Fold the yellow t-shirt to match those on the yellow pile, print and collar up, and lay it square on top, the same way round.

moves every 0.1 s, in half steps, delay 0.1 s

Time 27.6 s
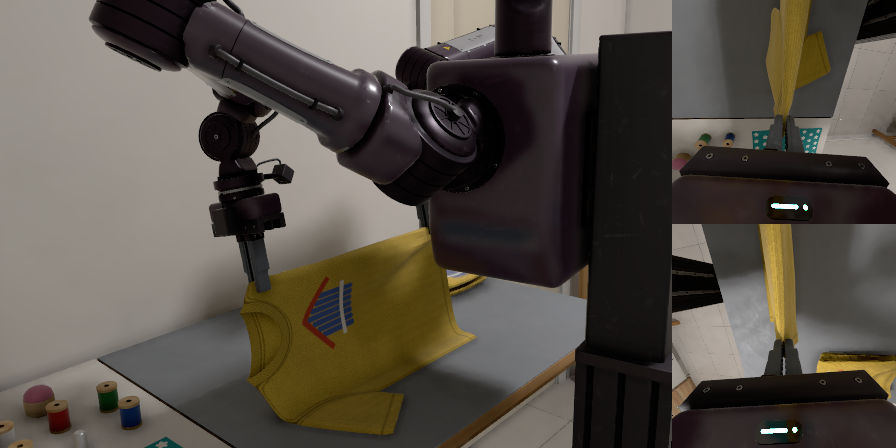C514 R540574535515598485432521570003e593487581 L470575467514598485569479430004e460484406

hold
hold
hold
hold
hold
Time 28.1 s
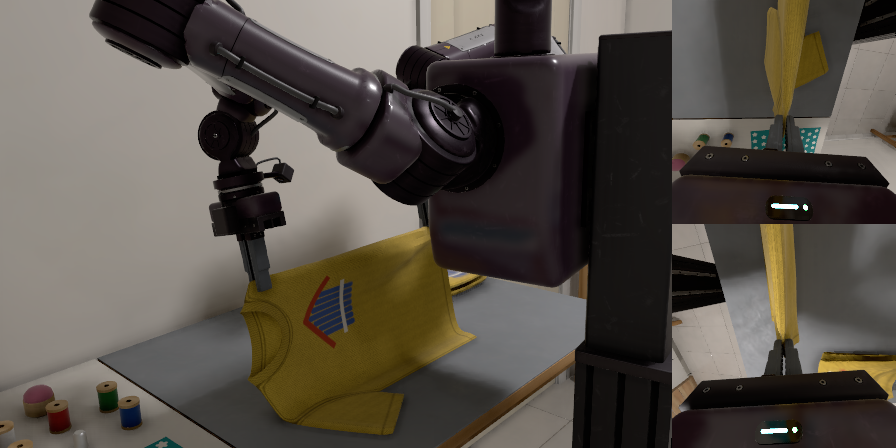C514 R540574534515598485432522570003e593487581 L470574467515598485569478431004e460484406

hold
hold
hold
R498504501 L500504502
R494510507498500500500 L496510507499502498500
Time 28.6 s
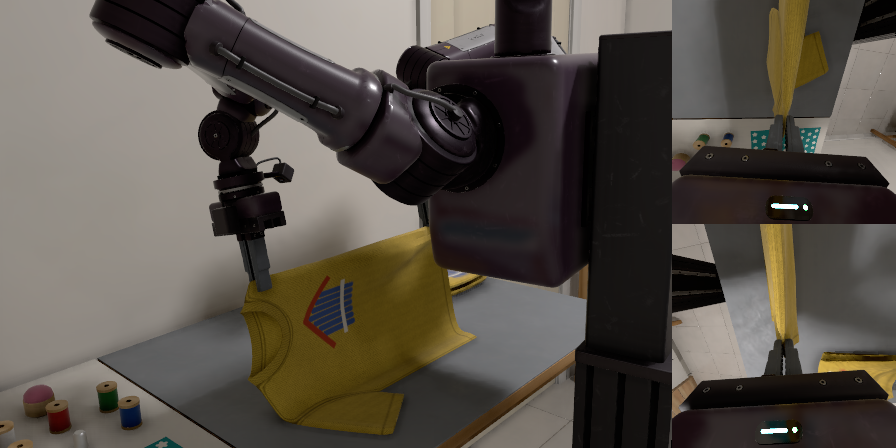C514 R540574534515598485432522570003e593487581 L470574467515598485569479431004e460484406

R494514509497500497500 L492514508497502497500
R493514511 L492514508497500497500
R491514510499500498500 L491514510
R492516508497500497500 L491516510499500498500
R489516510497500497500 L489516510497500497500
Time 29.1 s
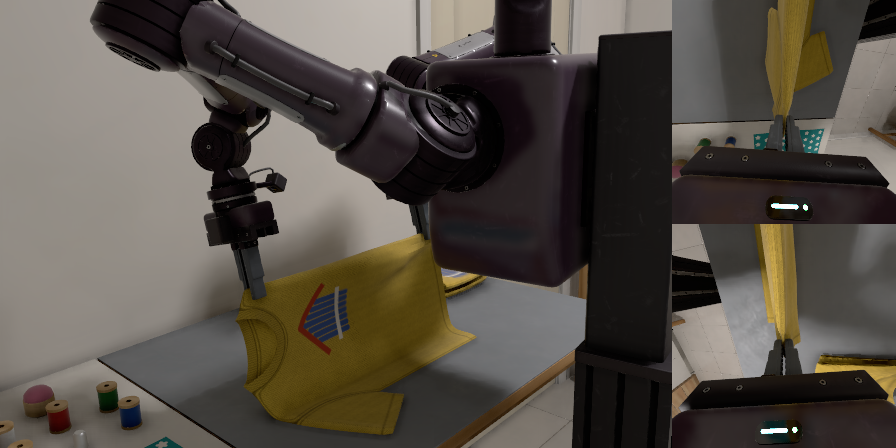C514 R538578537517597483432524569003e590489582 L468578469517597483568476431004e458484411

R488518514497500497500 L489518512497500497500
R488520516497500497500 L488518514497500497500
R487520513 L487520513497500497500
R487518513497500497500 L487520513497500497500
R486520515 L486520515497500497500
